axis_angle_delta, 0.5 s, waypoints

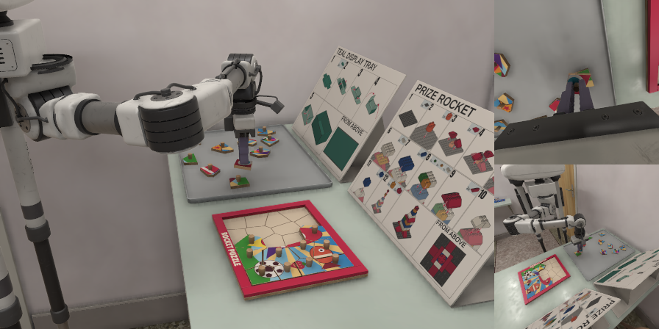R 659 59 71, 0 1 -100, -8 -100 -1, 11. Base. Camera 472 -994 526, 17 90 -41, 98 -19 -2

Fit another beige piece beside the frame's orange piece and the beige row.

position: 2.4 -15.6 0.1; rotation: 0.00 0.00 -1.00 32.1; gripper: 0.0
base: 0.0 0.0 0.0
